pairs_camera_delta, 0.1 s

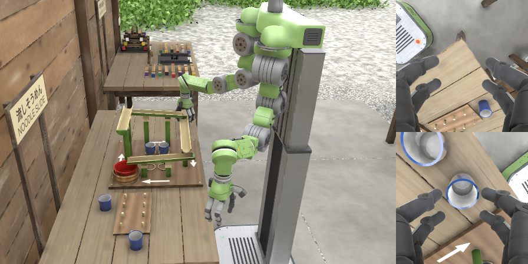R -81 -75 2252, -3 88 47, 81 29 -50, 51, tips 19 -34 147, 18 34 147, -18 34 147, -18 -34 147. L 78 290 1290, -3 88 47, -53 38 -75, 62, tips 18 39 146, 18 -39 146, -18 -39 146, -18 39 146. Base. Camera 1086, 3 -88 -47

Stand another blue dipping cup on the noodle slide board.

R: position x=+1 y=+14 z=+10 grip=+13 thumb thumb_x=+0 thumb_y=-7 thumb_z=+0 index index_x=+0 index_y=+7 index_z=+0 middle middle_x=+0 middle_y=+7 middle_z=+0 ring ring_x=+0 ring_y=-7 ring_z=+0 | L: position x=+0 y=+1 z=-1 grip=+1 thumb thumb_x=+0 thumb_y=-1 thumb_z=+0 index index_x=+0 index_y=+0 index_z=+0 middle middle_x=+0 middle_y=+0 middle_z=+0 ring ring_x=+0 ring_y=+0 ring_z=+0 | base forward=+0 left=+0 turn_left=+0.0
